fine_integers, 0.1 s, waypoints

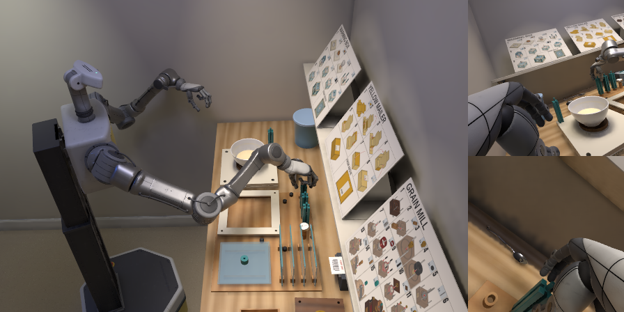R 829 -360 141, 13 -5 -99, 91 -38 14, 44, tips 14 21 134, 26 81 136, 7 81 136, -11 43 71. L 588 264 236, 19 -52 -83, -81 40 -44, 40, tips 14 -23 134, 26 -79 135, 7 -79 135, -11 -43 71. Base. Camera 139 -1576 1432, 24 74 -63, 93 -35 -6
82878,-35973,14130,25188,16743,1126,4399,1366,2067,13405,2579,8118,13593,704,8054,13567,-1068,4339,7122,58850,26425,23631,14267,-25491,8826,3994,1399,-2273,13414,2608,-7870,13547,698,-7905,13532,-1058,-4342,7110,0,0,0

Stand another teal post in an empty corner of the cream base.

82866,-35961,13498,25109,16854,1169,4494,1383,2072,13407,2578,8033,13600,702,8011,13566,-1068,4371,7052,58821,26473,23614,14265,-25487,8836,3943,1414,-2337,13425,2539,-7965,13587,693,-7880,13514,-1061,-4344,6984,1,2,0
